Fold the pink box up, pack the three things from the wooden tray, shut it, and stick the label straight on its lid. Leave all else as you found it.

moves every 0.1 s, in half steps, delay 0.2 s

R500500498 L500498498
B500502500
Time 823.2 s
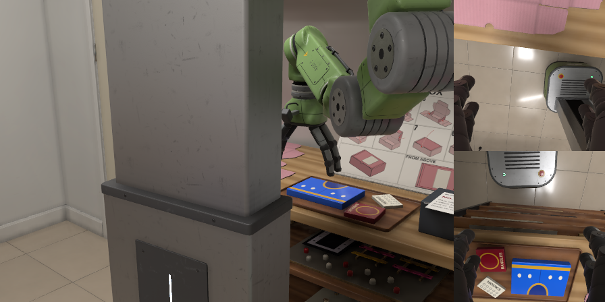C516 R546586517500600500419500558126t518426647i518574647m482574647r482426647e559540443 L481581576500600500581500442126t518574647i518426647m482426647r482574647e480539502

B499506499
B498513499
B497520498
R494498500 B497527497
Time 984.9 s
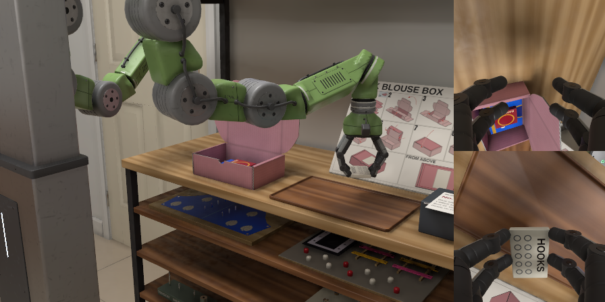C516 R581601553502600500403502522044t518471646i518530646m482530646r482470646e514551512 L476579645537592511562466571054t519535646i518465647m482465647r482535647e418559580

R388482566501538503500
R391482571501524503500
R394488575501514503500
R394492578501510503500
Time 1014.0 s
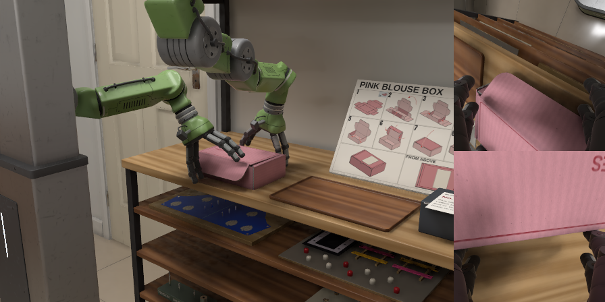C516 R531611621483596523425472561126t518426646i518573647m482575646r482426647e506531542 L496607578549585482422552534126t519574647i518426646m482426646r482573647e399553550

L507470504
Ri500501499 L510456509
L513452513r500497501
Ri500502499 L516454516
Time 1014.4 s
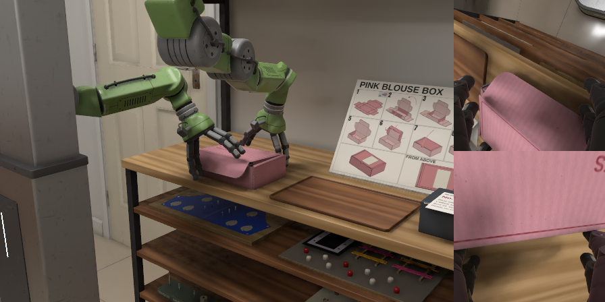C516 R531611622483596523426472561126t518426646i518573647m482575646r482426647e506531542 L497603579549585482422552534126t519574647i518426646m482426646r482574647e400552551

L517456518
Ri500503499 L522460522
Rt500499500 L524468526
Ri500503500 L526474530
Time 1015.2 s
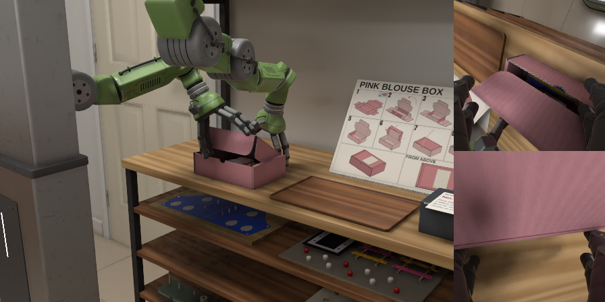C516 R531612621483596523426472561126t518425646i518575647m482575646r482426647e506531542 L505593589548586483421550535126t519574647i518426646m482426646r482573647e411549558

Rt500501500 L486520493526508522500
Ri500501499 L482524490526510525500
Ri500501499 L485524487525508527500m500505503r500501500
L488522485520500531500m500506503
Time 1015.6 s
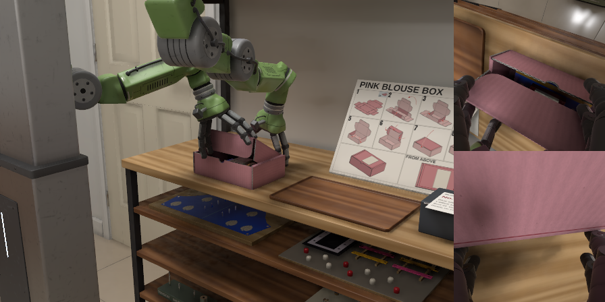C516 R531611621483596523426472561126t518426646i518575647m482575646r482426647e506531542 L503597588534594497416531545126t519574647i518426646m482422645r482572647e413549557

L491520482515492532500m500506503e538496501
R509478497 L494516484513488531500m500506503
R529446496i500499500 L496514488510492524500m500506502r500501499
R544428484499504497500 L498512492508494520500m500506502
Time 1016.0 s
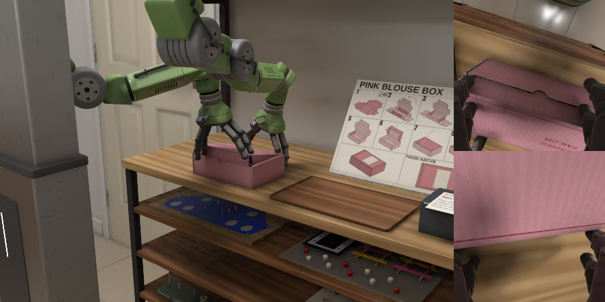C516 R532611621483596523425473561126t518426646i518576646m482575646r482426647e506531541 L500601586513599509410508543126t519574647i518426646m482424646r482573647e419548557

R549434463497512491500i500499501 L497514493507496522500m500506502
R547444448496516488500 L498498496501496513500m500506502
R546446442495518487500 L497472498492498494500
R544456443496522488500 L486456517485506483500
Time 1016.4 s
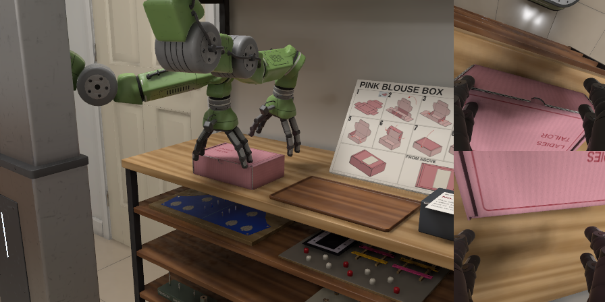C516 R542597615490597523428477566126t518426646i518575646m482575646r482426647e507529536 L500603585500599514409495540126t519574647i518426646m482427647r482574646e425546557

R537472445499526487500 L471456543485518483500m500498499
R531486446502530489500 L462460564486528485500m500496499
R529492450504530491500 L461462568487530487500
R530496448504532491500 L461464568487528487500m500498499
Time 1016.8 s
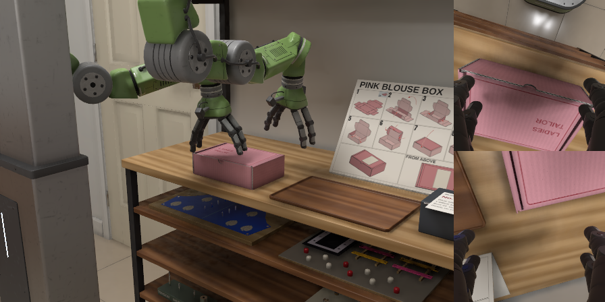C516 R550591604502597523440483578126t518426646i518574647m482575646r482426647e504532527 L496594592513599502414510550126t519573647i518426646m482428647r482574646e418545559

R529498450504532491500 L460466570487526487500
R529496450504532491500 L459470576484518484500
R529496450504532491500 L457474582480508484500
R521496461503524492500 L455478585475502483500
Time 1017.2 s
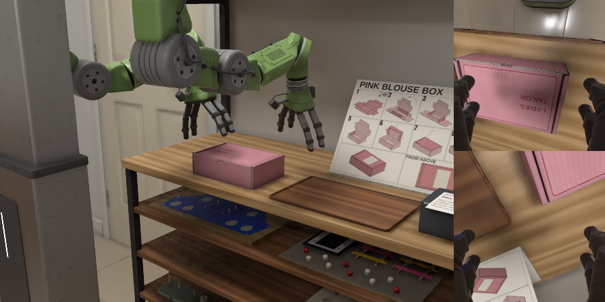C516 R557590593514596524458483589126t518426646i518574647m482575646r482426647e500536518 L488587607523597489426525563126t519573647i518426646m482427647r482574646e416543565

L456480586475502483500
L468484565482500488500
L484490530
L495496504
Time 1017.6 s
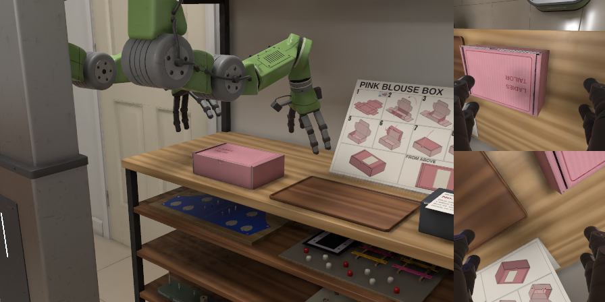C516 R561590588519595524467483593126t518426646i518574647m482575646r482426647e499537514 L480583623533590472431543558126t519573647i518426646m482426646r482574646e417539576

hold
hold
hold
R522498452512512501500t500504500i500496500m500497500r500503500 L533498505485502483500
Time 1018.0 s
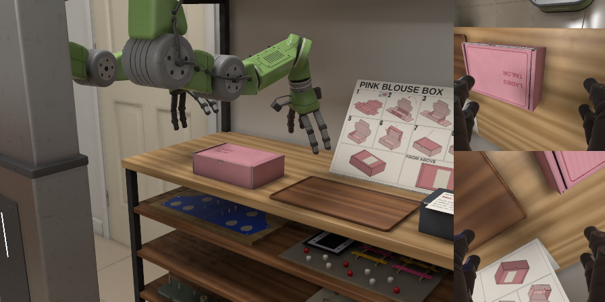C516 R560590588519595524467483593126t518426646i518574647m482575646r482426647e499537515 L479583624534590472431544558126t519573647i518426646m482426646r482574646e417538577

R545498408523522501500t500509500i500491500m500491500r500509500e482532430 L566496513469502464500e513494528
R558498382531526501500t500512500i500489500m500488500r500512500 L581494516463502455500
R559494383531526501500t500510500i500489500m500488500r500511500 L576492513464502457500
R557492384527528503500t500507500i500490500m500488500r500511500 L549492509477502473500
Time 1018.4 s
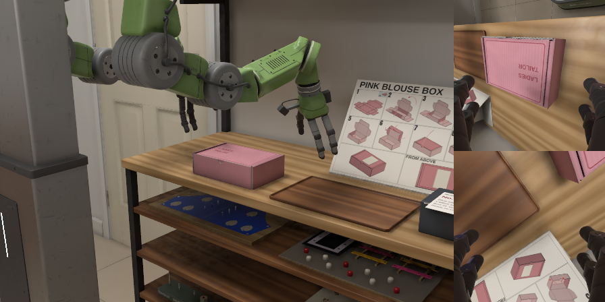C516 R568589574522591534479471593113t518436647i518565647m482565647r482435647e495542503 L491582625549576457442565549126t519573647i518426646m482426646r482574646e421537585

R555492383524528504500t500505500i500490500m500488500r500511500
R551492382523528506500t500505500i500490500m500488500r500511500 L500498500499498497500
R547494380523526506500t500506500i500490500m500488500r500511500
R542500381525526502500t500507500i500489500m500488500r500511500
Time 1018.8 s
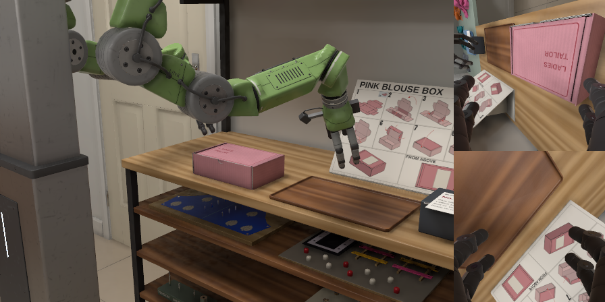C516 R580588550527585546498453588092t518444647i518552647m482551647r482449647e492544493 L497581627557564449451577542126t519573647i518426646m482426646r482574646e423536591

R537506380528526497500t500508500i500489500m500488500r500511500
R533510380532526495500t500509500i500489500m500488500r500512500
R536508379532526495500t500509500i500488500m500488500r500512500
R531510379530526499500t500508500i500488500m500494500r500512500
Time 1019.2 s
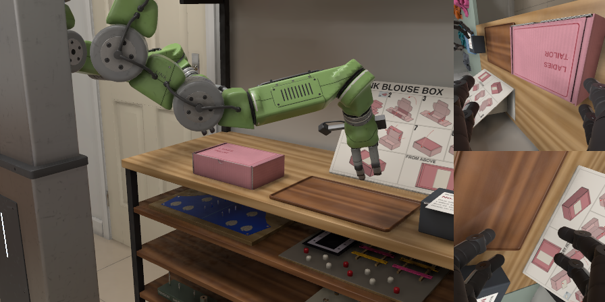C516 R589588525536574557513436575069t518454647i518539647m482536647r482462647e489547487 L497581626558564450451577542126t519573647i518426646m482426646r482574646e423536591

R527508378527526499500t500510500i500494500m500495500r500506500
R521510376529526500500t500512500i500494500m500496500r500504500
R520510378528526502500t500505500i500497499m500498500r500502499
R521514384528526502500t500504499i500489498m500490498r500509498
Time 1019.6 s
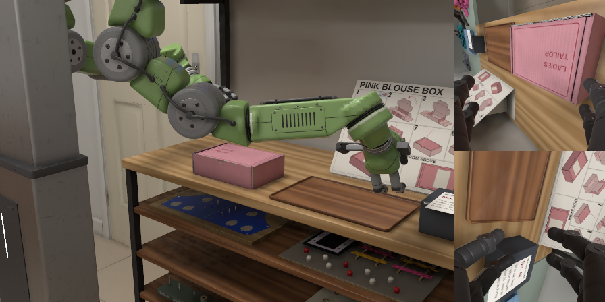C516 R595590500548560564525421556046t518467647i518529647m482528647r482472647e491549481 L497581626558564450451577542126t519573647i518426646m482426646r482574646e423536591

R527518400523524501500t500503500i500498500m500499500r500501500
R542530441514516500500t500504499i500496499m500496499r500503499
R556538485504506501500t500510498i500489497m500489497r500511497
R540528505t500502500i500503500m500502500r500497500
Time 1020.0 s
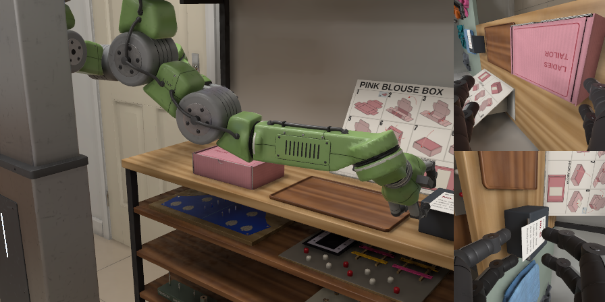C516 R602594480557550565533413537035t518472646i518523646m482524646r482477646e498549474 L497581626558564450451577542126t519573647i518426646m482426646r482574646e423536591

hold
Rm500508502r500492502
R496496502
hold
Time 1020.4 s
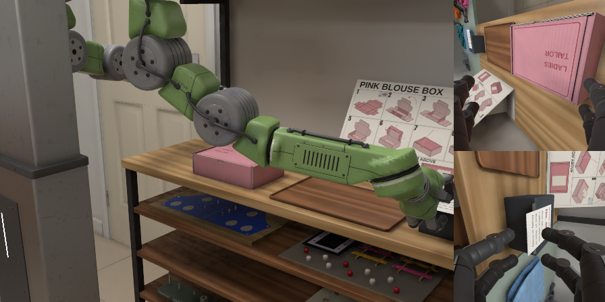C516 R607598481557550565533413537034t518474646i518525646m482524646r482475646e503549472 L498581626558564450451576542126t519573647i518426646m482426646r482574646e423536591

L498498499
hold
R499500502
R499498502
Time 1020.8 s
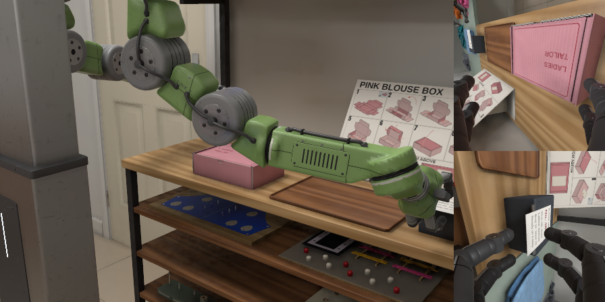C516 R607597481557550565533413537035t518474646i518526646m482526647r482474647e503549472 L497581626558564450451577542126t519573647i518426646m482426646r482574646e423536591

hold
hold
R497498501
hold
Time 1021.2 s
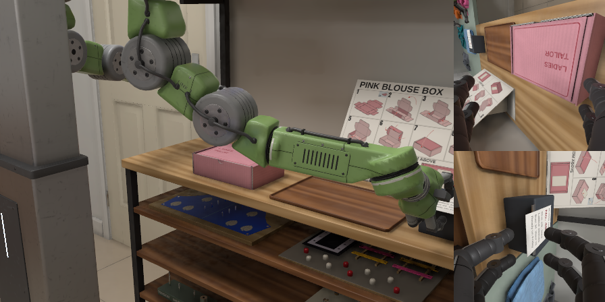C516 R607597481557550565533413537035t518474646i518526646m482526647r482474647e503549472 L497581626558564450451577542126t519573647i518426646m482426646r482574646e423536591

R504502505t500504500i500496500m500495500r500505500
R513510513
R520516521t500504500i500496500m500495500r500505500
R520518523t500504500i500496500m500495500r500505500
R522516522500498500500t500504500i500496500m500495500r500505500
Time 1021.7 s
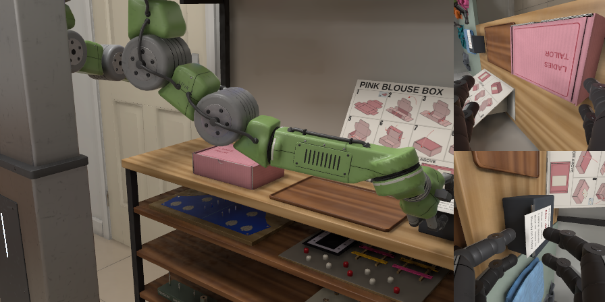C516 R609599483557550565533413537029t518478646i518523646m482522647r482478647e505549473 L497581626558564450451577542126t519573647i518426646m482426646r482574646e423536591

R522516522t500504500i500496500m500495500r500505500
R517512518t500504500i500496500m500495500r500505500
R506506509t500504500i500496500m500495500r500505500
Rt500504500i500496500m500495500r500505500
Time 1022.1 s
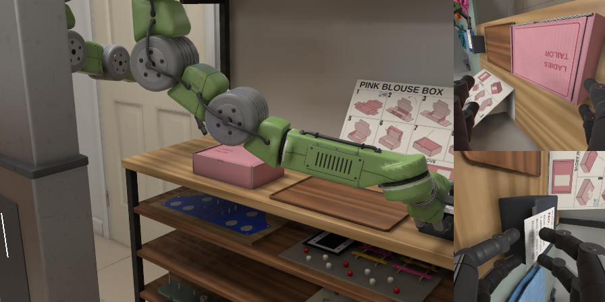C516 R614603488556550566533413537019t518483646i518518646m482516647r482484647e510549473 L497581626558564450451576542126t519573647i518426646m482426646r482574646e423536591

Rt500504500i500496500m500495500r500505500
Rt500504500i500496500m500495500r500505500
Rt500504500i500496500m500495500r500505500
Rt500504500i500496500m500495500r500505500
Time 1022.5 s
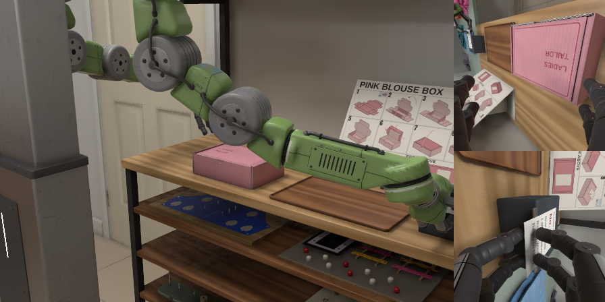C516 R615604488557550565533413538010t518488646i518514646m482510647r482489647e510549473 L497581626558564450451577542126t519573647i518426646m482426646r482574646e423536591

Rt500504500i500496500m500499499r500505499
Rt500504500i500496500m500500499r500501499
Rt501500500i500499500m500498499r500502499
Rt500506497i500491496m500486495r500511495
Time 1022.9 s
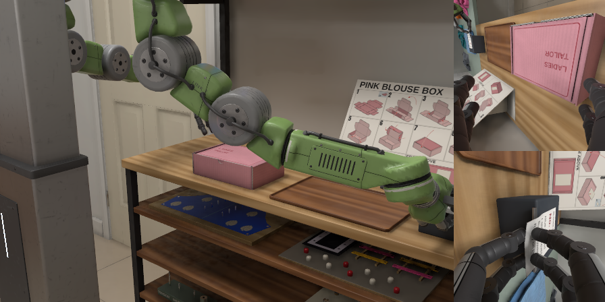C516 R615603488557550565533413538001t518492647i518510647m482509647r482493647e510549473 L497581626558564450451577542126t519573647i518426646m482426646r482574646e423536591

R497494498501500498500t500512493i500481490m500477489r500521490
R493486493503500495500t500517491i500475486m500472484r500527485
R484470484507500493500t500516491i500477487m500472484
R473448472511500491500r500524486
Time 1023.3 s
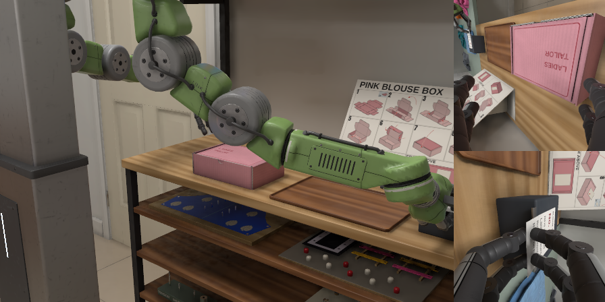C516 R615602488557549566532413537000t519494646i518507646m482508647r482495646e510549473 L497581626558564450451577542126t519573647i518426646m482426646r482574646e423536591

R463426480t500513493i500477487e483498496 Le502512501
R452420506498500503500
R449424536489500509500
R454434558485498512500
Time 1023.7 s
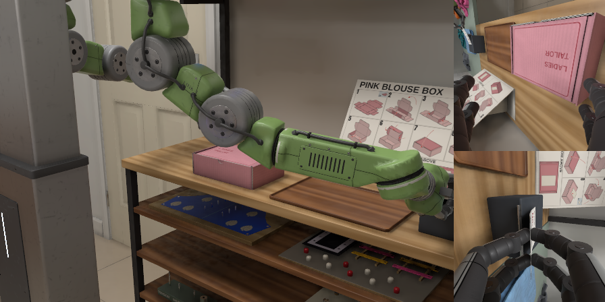C516 R610591485559543568528410533000t519496645i518507645m482507646r482496646e501549474 L497581626558565450451576542126t519573647i518426646m482426646r482574646e423538591

R469452575485498514500
R485474594485498514500
R496488603485500514500
R500492607487500513500
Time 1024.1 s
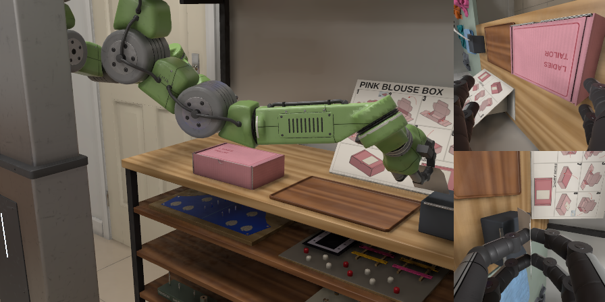C516 R601580497555556562537417542000t519496645i518507645m482507646r482496646e493546481 L497581627558564450451577542126t519573647i518426646m482426646r482574646e423538591

R498490607485500512500
R498490607485498512500
R493492606487498513500
R483496604488500511500
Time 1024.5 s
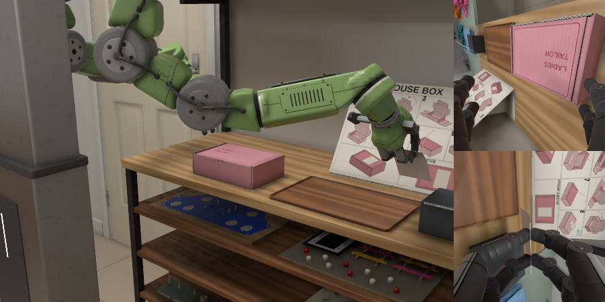C516 R601579520549567556544426551000t519496645i518507645m482507646r482496646e494544486 L497581626558564450451576542126t519573647i518426646m482426646r482574646e423538591

R474498603489500509500
R469500602491500510500
R468500601491500510500
R466500600490500508500
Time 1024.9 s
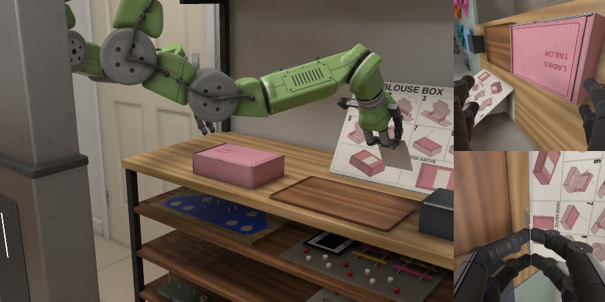C516 R598579542543576549550435557000t519496645i518507645m482507646r482496646e497541492 L497581626558564450451576542126t519573647i518426646m482426646r482574646e423538591

R455500595494498506500m500472483r500522487
R435498582499498502500
R421498570504500498500
R415500566505500496500
